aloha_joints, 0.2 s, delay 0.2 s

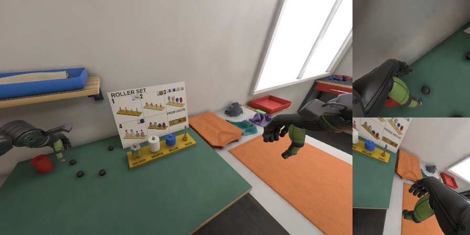R joints 89 76 -49 127 -93 96 -136, 378 -299 231, -1 0 -100, 100 9 -1, 49, tips 14 15 124, 21 79 125, 4 79 125, -13 80 122, -28 81 110. L joints 109 80 -112 94 66 -59 50, 504 510 63, 1 0 -100, -89 -46 -1, 78, tips 15 -1 124, 21 -93 126, 4 -93 126, -13 -93 122, -27 -92 108. Torso joints 352. Base. Head 0 32. Camera 110 1 494, 85 0 -52, 0 -100 0
[1.897, 1.389, -1.960, 1.647, 1.143, -1.030, 0.871, 0.81, 0.015, -0.001, 0.124, 0.021, -0.093, 0.126, 0.004, -0.093, 0.126, -0.013, -0.093, 0.122, -0.027, -0.092, 0.108, 1.546, 1.333, -0.863, 2.222, -1.615, 1.667, -2.375, 0.51, 0.014, 0.015, 0.124, 0.021, 0.079, 0.125, 0.004, 0.079, 0.125, -0.013, 0.080, 0.122, -0.028, 0.081, 0.110, 0.352, 0.000, 0.000, 0.000, 0.003, 0.550]

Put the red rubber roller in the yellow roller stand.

[1.892, 1.450, -1.943, 1.612, 1.176, -1.005, 0.766, 0.77, 0.015, -0.003, 0.125, 0.020, -0.093, 0.126, 0.004, -0.092, 0.126, -0.012, -0.093, 0.122, -0.028, -0.094, 0.107, 1.546, 1.333, -0.863, 2.222, -1.615, 1.667, -2.375, 0.52, 0.015, 0.014, 0.124, 0.021, 0.079, 0.125, 0.004, 0.079, 0.125, -0.013, 0.080, 0.122, -0.028, 0.081, 0.110, 0.352, 0.000, 0.000, 0.000, 0.006, 0.551]
